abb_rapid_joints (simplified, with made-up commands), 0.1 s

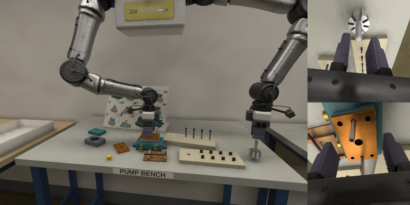R joints 23 15 -111 98 16 -77 19, 90 -3 946, 1 1 -100, -100 2 -1, 72. L joints 42 71 -123 104 21 -29 -25, 155 449 976, 0 0 -100, 96 -29 0, 28. Torso joints 708. Base. Camera 817 111 1240, -97 -13 -21, -13 99 -1
T_ROB_R: MoveAbsJ [22.9,14.9,-111.1,98.5,16.1,-76.8,18.6], v10, fine, tool0;
T_ROB_R: g_MoveTo 71.8;
T_ROB_L: MoveAbsJ [42.2,71.3,-123.2,103.6,21.5,-29.1,-25.3], v10, fine, tool0;
T_ROB_L: g_MoveTo 27.9;
Set_torso [708.1];
Set_base [0.0,0.0,0.0];

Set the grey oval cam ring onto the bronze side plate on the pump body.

T_ROB_R: MoveAbsJ [23.2,18.6,-110.7,103.7,15.3,-78.6,19.9], v300, fine, tool0;
T_ROB_L: MoveAbsJ [42.0,71.2,-123.1,103.7,21.3,-29.2,-25.1], v10, fine, tool0;
Set_base [0.0,0.1,0.0];
